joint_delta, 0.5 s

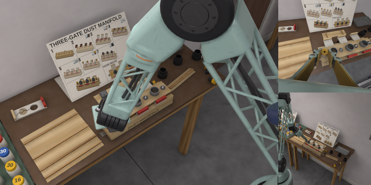R joints -33 33 130 -98 30 150, 693 239 137, 55 -23 -81, -39 -92 0, 29. Torso joints 153. Camera 69 573 1117, 50 -40 -77, -61 -79 1

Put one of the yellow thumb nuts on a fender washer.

R500501500500500501513
